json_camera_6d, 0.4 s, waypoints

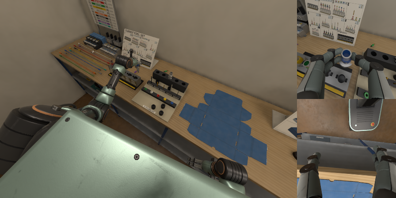R 307 394 567, 0 54 84, -91 -35 23, 126, tips 0 -75 146, 12 74 147, -12 74 147. L -96 -301 803, 23 -34 91, 96 24 -16, 18, tips 0 18 145, 12 -16 146, -12 -19 147. Base. Head 24 57. Camera 737, 0 -55 -84
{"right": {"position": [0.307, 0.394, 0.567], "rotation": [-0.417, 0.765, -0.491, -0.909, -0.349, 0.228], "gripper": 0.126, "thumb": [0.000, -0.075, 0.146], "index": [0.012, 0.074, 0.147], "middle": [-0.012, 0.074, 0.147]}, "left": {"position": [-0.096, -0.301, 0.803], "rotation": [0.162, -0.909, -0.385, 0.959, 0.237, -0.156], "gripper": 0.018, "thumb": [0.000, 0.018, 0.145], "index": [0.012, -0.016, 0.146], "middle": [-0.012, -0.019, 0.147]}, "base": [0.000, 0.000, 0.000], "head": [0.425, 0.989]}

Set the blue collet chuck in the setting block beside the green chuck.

{"right": {"position": [0.307, 0.394, 0.567], "rotation": [-0.417, 0.766, -0.490, -0.909, -0.349, 0.228], "gripper": 0.126, "thumb": [0.000, -0.075, 0.146], "index": [0.012, 0.074, 0.147], "middle": [-0.012, 0.074, 0.147]}, "left": {"position": [-0.181, -0.302, 0.799], "rotation": [0.162, -0.908, -0.386, 0.959, 0.237, -0.154], "gripper": 0.004, "thumb": [0.000, 0.002, 0.139], "index": [0.012, -0.005, 0.142], "middle": [-0.012, -0.005, 0.142]}, "base": [0.000, 0.000, 0.001], "head": [0.423, 0.989]}
